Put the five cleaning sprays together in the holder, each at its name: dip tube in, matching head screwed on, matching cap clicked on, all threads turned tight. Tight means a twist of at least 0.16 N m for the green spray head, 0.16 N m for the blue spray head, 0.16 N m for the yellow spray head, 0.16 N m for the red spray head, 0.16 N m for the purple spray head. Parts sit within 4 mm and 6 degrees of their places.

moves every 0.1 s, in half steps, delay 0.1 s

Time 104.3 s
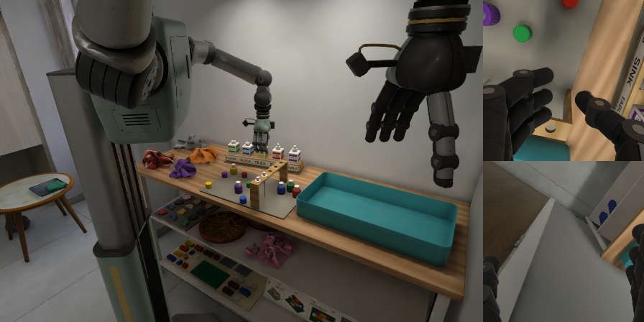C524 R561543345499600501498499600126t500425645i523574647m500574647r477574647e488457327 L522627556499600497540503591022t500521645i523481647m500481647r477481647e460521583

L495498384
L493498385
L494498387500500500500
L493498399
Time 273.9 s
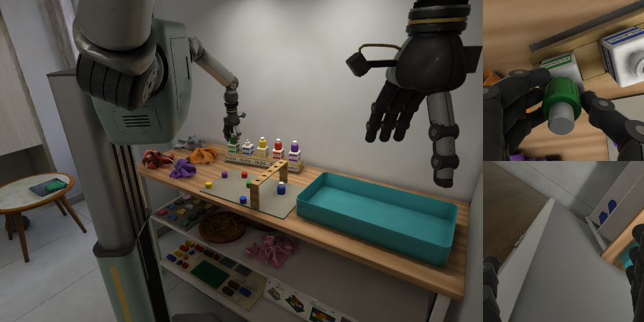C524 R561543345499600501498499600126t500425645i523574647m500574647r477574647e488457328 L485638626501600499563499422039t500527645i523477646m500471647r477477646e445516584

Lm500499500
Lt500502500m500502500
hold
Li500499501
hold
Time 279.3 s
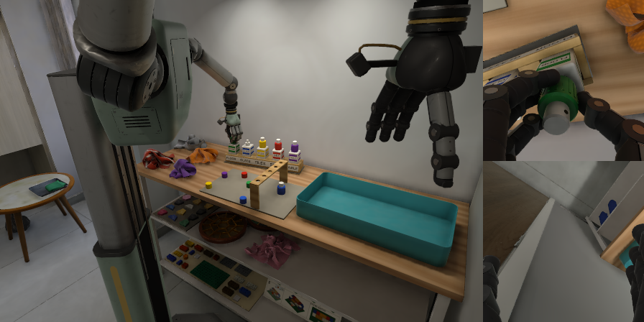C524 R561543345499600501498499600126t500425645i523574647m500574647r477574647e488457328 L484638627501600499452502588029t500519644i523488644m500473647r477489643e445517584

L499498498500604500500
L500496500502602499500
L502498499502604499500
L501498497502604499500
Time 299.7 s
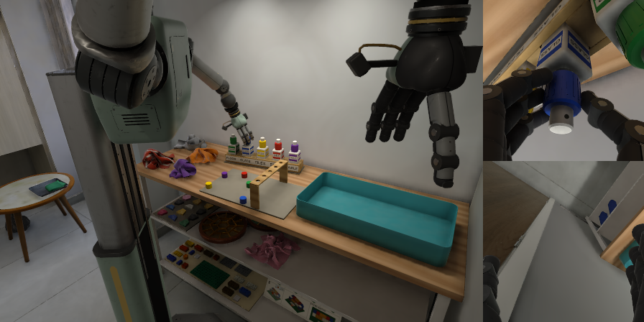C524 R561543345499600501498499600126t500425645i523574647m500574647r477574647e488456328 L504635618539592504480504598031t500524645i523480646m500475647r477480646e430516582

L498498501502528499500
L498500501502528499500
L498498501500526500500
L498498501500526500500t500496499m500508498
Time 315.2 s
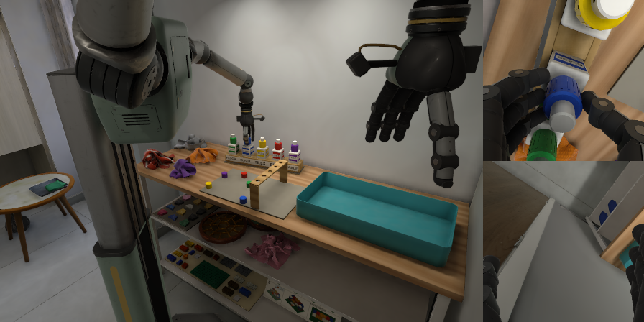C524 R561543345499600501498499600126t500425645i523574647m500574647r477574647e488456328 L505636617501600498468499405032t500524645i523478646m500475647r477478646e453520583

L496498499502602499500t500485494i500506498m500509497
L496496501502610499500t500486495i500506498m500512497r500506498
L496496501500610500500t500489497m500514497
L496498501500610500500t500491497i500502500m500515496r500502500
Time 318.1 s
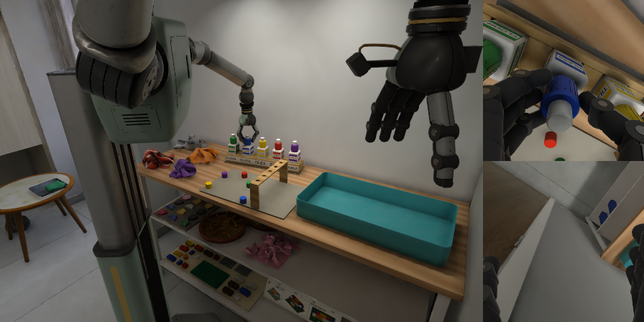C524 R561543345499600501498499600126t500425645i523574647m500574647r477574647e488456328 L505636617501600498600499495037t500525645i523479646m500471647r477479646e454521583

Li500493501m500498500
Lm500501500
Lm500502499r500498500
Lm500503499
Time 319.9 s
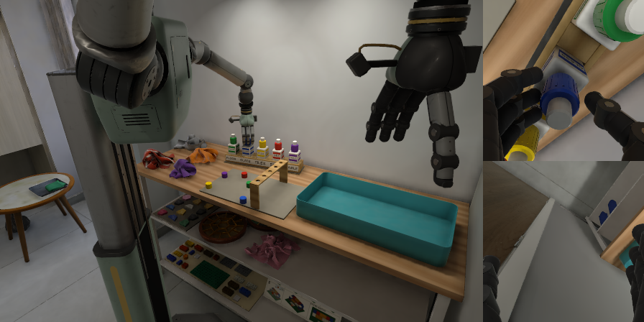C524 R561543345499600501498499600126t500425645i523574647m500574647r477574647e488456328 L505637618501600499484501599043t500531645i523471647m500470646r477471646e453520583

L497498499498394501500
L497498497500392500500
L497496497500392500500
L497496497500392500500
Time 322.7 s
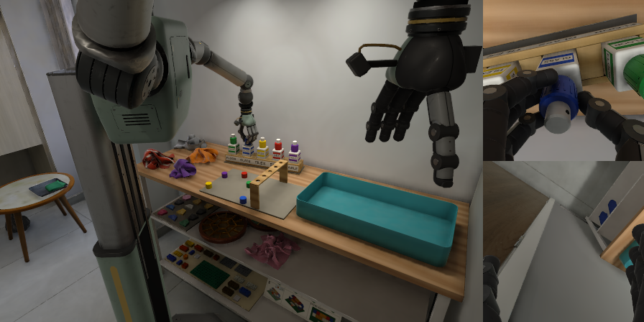C524 R561543345499600501498499600126t500425645i523574647m500574647r477574647e488456328 L504637618501600499441502581031t500521645i523485646m500473647r477483645e453521583

L499498498500610500500t500499500m500507499r500497501
L499498498502608499500t500499500i500498501m500506499
L499500498502608499500i500498500
L499500498500608500500t500499499m500505499r500499500
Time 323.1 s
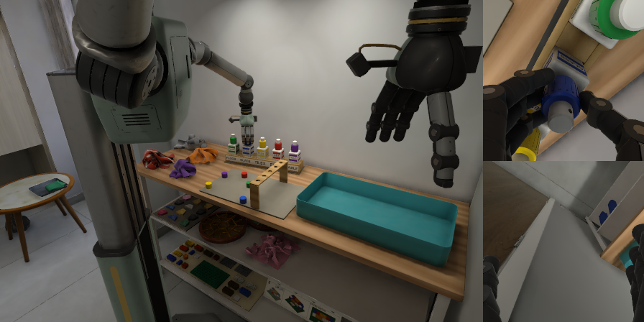C524 R561543345499600501498499600126t500425645i523574647m500574647r477574647e488456328 L505637618501600499518501598032t500523645i523482646m500474647r477480646e454521583

L499498498500608500500
L501498497499608498500
L501498496501608497500t500497499i500501500m500507499
L501498496502606499500t500494498i500502499m500509498r500502499
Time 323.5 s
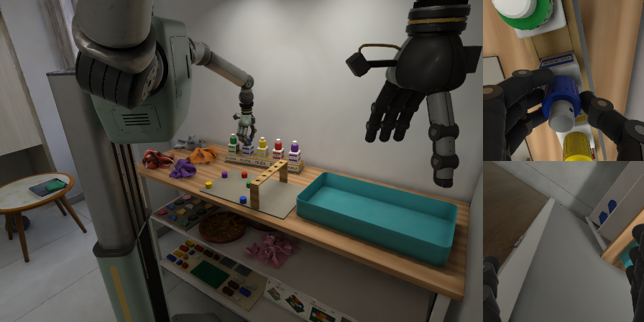C524 R561543345499600501498499600126t500425645i523574647m500574647r477574647e488456328 L505637618501600498577501564032t500524645i523481646m500474647r477479646e454522583

L499498496502592499500t500490497i500504499m500510498r500504499
L499498496500572500500t500492497m500508498
L497498497500542500500t500498499i500500501m500503499r500500501
Lt500502501i500497501m500500499r500497501
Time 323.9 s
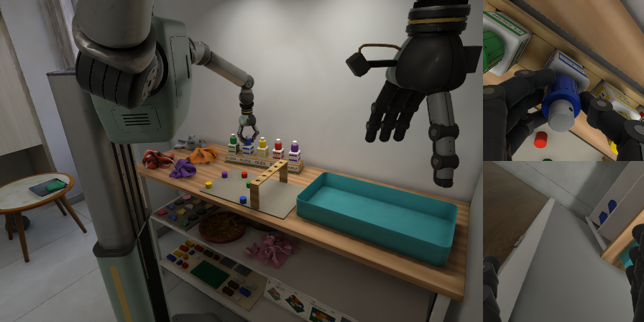C524 R561543345499600501498499600126t500425645i523574647m500574647r477574647e488456328 L505637617501600499600499501030t500522645i523484645m500474647r477482645e454522583

Li500496501m500500499r500496501
Lt500502500m500499500r500496500
Lt500502500i500497500r500497500
Lt500504500i500496500m500497501r500496500
L497498499500502500500t500506500i500491500m500495500r500494500
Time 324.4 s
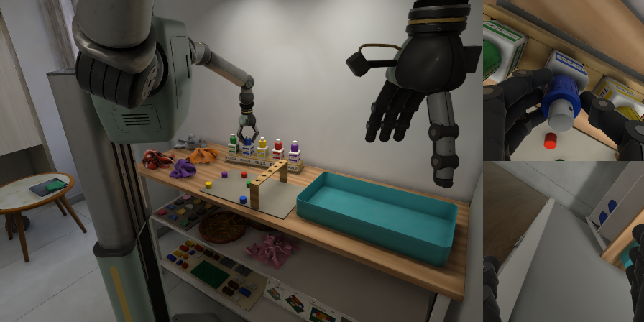C524 R561543345499600501498499600126t500425645i523574647m500574647r477574647e488456328 L505637617501600499600499495035t500525645i523480646m500472647r477477646e454521583

Lm500496500r500494500
Lm500498499
Li500497500m500501499
Lm500502500
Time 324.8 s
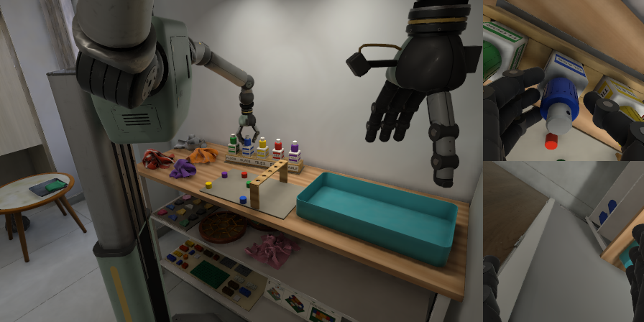C524 R561543345499600501498499600126t500425645i523574647m500574647r477574647e488456328 L505637618501600499600499494043t500531645i523471647m500470647r477471646e454522583

Lm500502500
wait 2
L497496497500472500500
L495498497500440500500
L496498499500416500500
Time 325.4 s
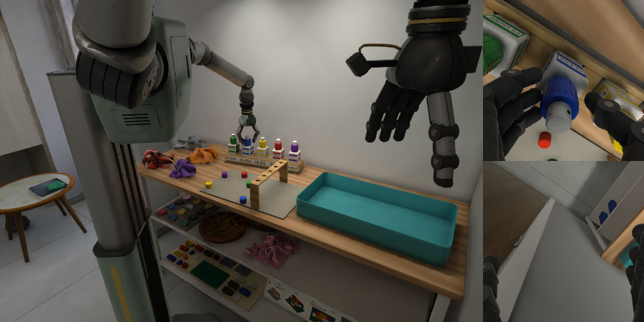C524 R561543345499600501498499600126t500425645i523574647m500574647r477574647e488456328 L505637617501600498599499516042t500531645i523471647m500471647r477471646e454521583

L496498499500402500500
L497498499500394500500
L497496499500392500500
L497496499500392500500
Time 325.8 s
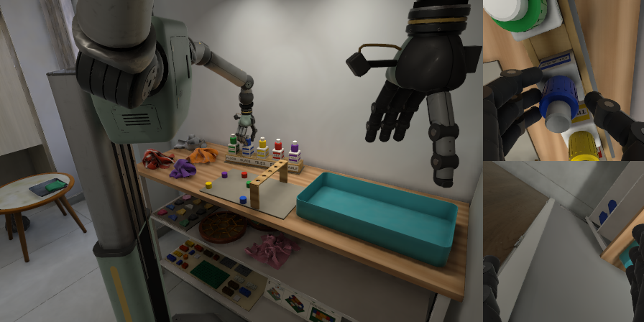C524 R561543345499600501498499600126t500425645i523574647m500574647r477574647e488456328 L505637618501600498569500573043t500531645i523471647m500471647r477471646e454521583

L497498497500390500500
L497498497500390500500
L497496499500392500500
L497496499500392500500
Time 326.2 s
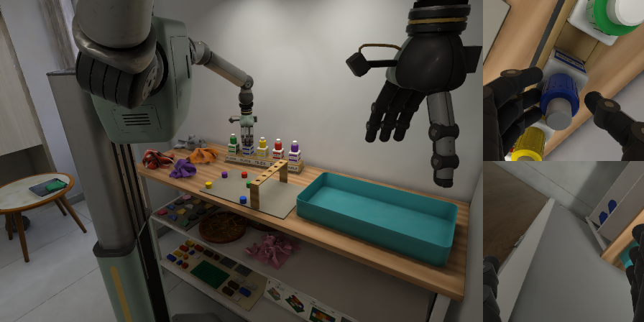C524 R561543345499600501498499600126t500425645i523574647m500574647r477574647e488456328 L505637618501600499495502600043t500531645i523471647m500471647r477471646e453521583

L497498499500392500500
L497498497500392500500
L497498497498392501500
L497498499498392501500
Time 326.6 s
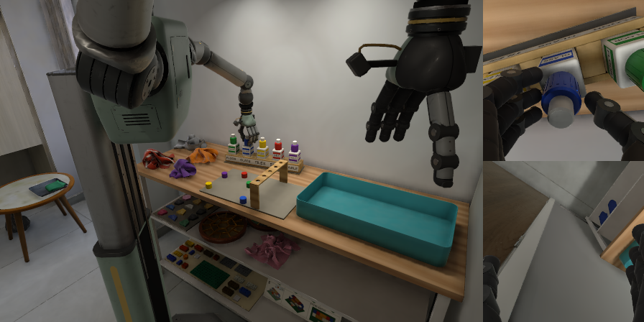C524 R561543345499600501498499600126t500425645i523574647m500574647r477574647e488456328 L505637618501600498418502557042t500531645i523471647m500471647r477471646e453521583

L497498497500392500500
L497498497500392500500
L497496497500392500500
L499496496500392500500
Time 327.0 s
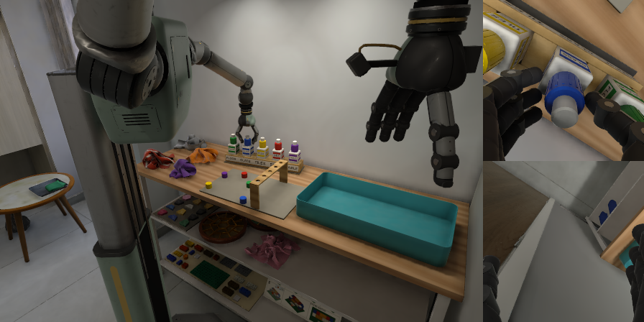C524 R561543345499600501498499600126t500425645i523574647m500574647r477574647e488456328 L504637617501600498402501480042t500531645i523471647m500471647r477471646e453521583

L499496498500396500500t500498500i500502500m500502500r500501500
L497498499500410500500t500495500i500505500m500505500r500505500
L497498497500428500500m500505500
L497498497500458500500t500498500i500505500m500505500r500505500
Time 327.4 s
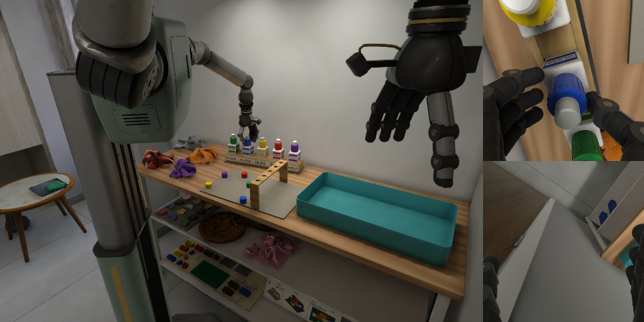C524 R561543345499600501498499600126t500425645i523574647m500574647r477574647e488456328 L504637618501600499431500428038t500529645i523474647m500473647r477473646e453521583

Lt500501500i500504500m500505500r500505500
Lt500490497i500504499m500505499r500504499
Lt500480493i500508497m500509497r500508497
Lt500472489i500511496m500512496r500511496
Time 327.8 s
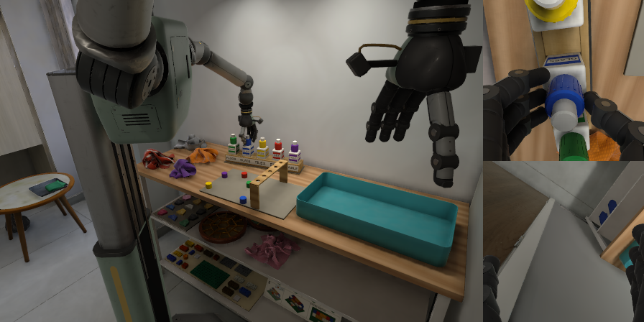C524 R561543345499600501498499600126t500425645i523574647m500574647r477574647e488456328 L504637617501600499440500420032t500526645i523479646m500476647r477479646e453521583

L497498499500504500500t500477490m500515495
L497496499500528500500t500479492i500508498m500521494r500507498
L497496499500554500500t500480492m500524493
L497498499500580500500i500507499r500503500
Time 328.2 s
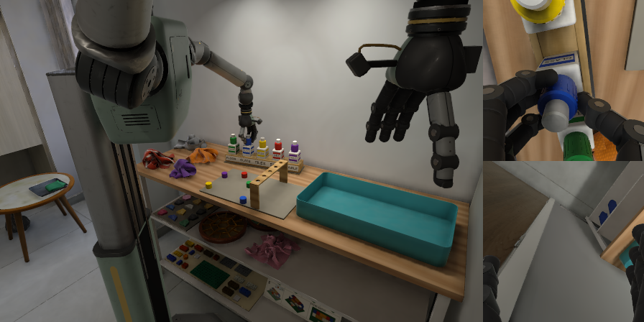C524 R561543345499600501498499600126t500425645i523574647m500574647r477574647e488456328 L504637617501600498430500429029t500519643i523486644m500473647r477488643e453521583

L497498499500596500500t500479492m500525493r500503500
L497498499500602500500t500479491m500525492
L497498499500602500500
L497498499500602500500
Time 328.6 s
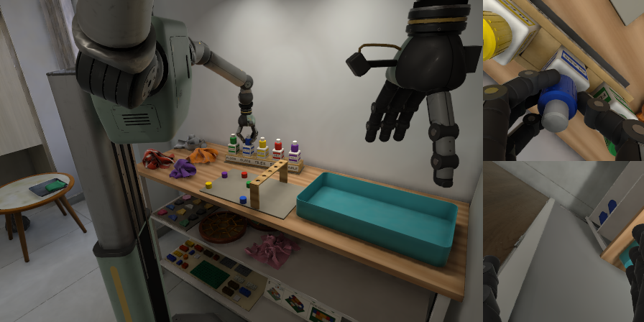C524 R561543345499600501498499600126t500425645i523574647m500574647r477574647e488456328 L504637618501600498400501500029t500519644i523488644m500473647r477489643e453521583

L498498501500604500500
L498498501500604500500
L497498499502604499500
L497498499502602499500
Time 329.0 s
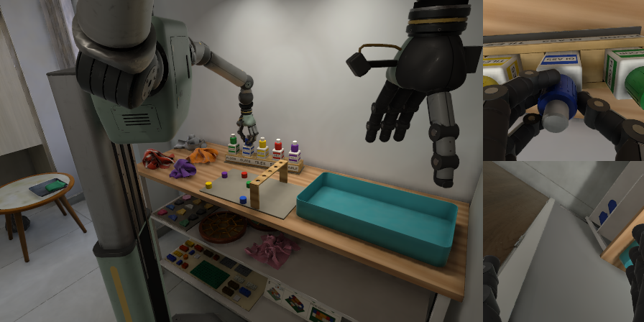C524 R561543345499600501498499600126t500425645i523574647m500574647r477574647e488456328 L505637618501600498428502570029t500519644i523488644m500473647r477489643e453521583

L498498501502604499500
L498498501500602500500t500479491i500505498m500527491r500505498
L497498499500604500500
L499498498502604499500
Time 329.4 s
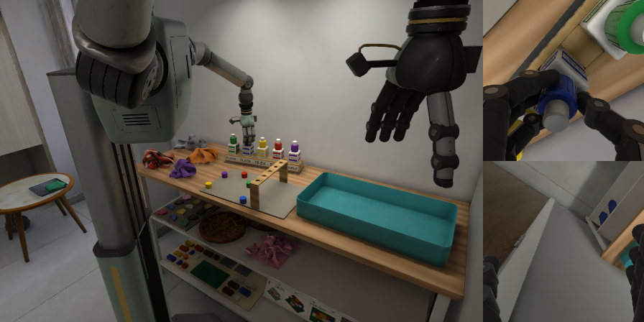C524 R561543345499600501498499600126t500425645i523574647m500574647r477574647e488456328 L504638618501600498497502600029t500519644i523488644m500473647r477490643e454522583

L499498498502604499500
L501496497502604499500
L501496497502604499500
L499496498501604497500t500478491r500502499
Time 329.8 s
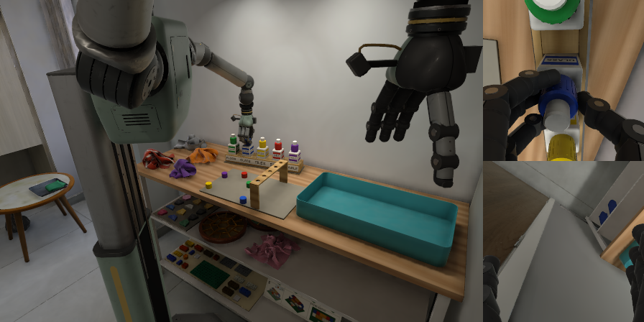C524 R561543345499600501498499600126t500425645i523574647m500574647r477574647e488456328 L505638618500600498567501574029t500520644i523488644m500473647r477491643e454522583

L497496499501604497500
L497498499502596499500i500506498m500528491r500499501
L497498497502584499500
L496496499501564497500i500507497m500531490r500494503
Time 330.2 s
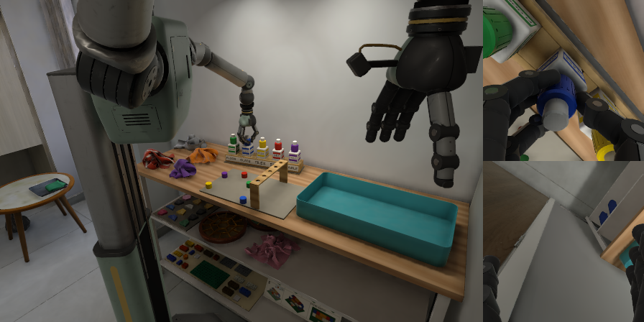C524 R561543345499600501498499600126t500425645i523574647m500574647r477574647e488456328 L505638618501600499599500515029t500518644i523487644m500471648r477496641e454522583

L495498497499544498500
L496498499500524500500i500509496m500531489
hold
Li500506498m500532489
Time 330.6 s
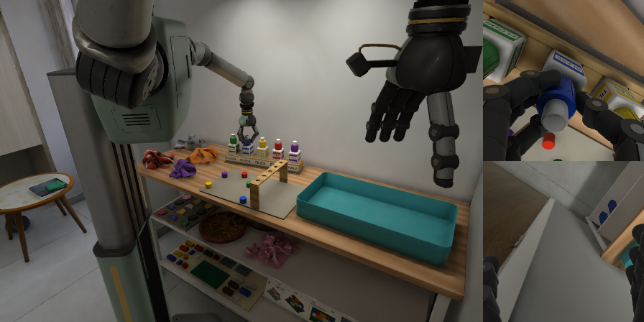C524 R561543345499600501498499600126t500425645i523574647m500574647r477574647e488456328 L505638617501600498600499496029t500518644i523490643m500471648r477497641e454522583

hold
Lt500484494i500503499m500523493r500495502
Lt500495499i500501500m500509499r500498501
Lt500501500i500499500m500500501r500499500
Lm500499500
Lt500501499i500499499r500497500
L497498497m500500499
